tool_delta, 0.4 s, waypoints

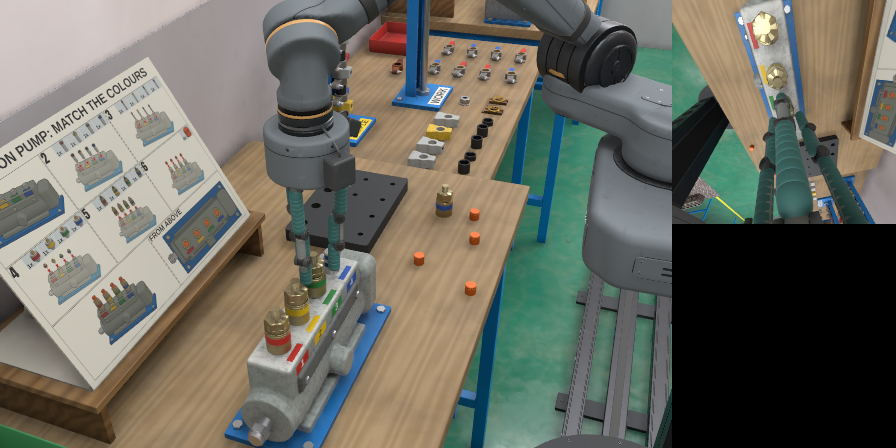R -47 571 764, 0 100 0, -99 0 -15, 37. Base. Camera 1512, -2 56 83, 100 3 0

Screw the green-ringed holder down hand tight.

R499500500500500419500
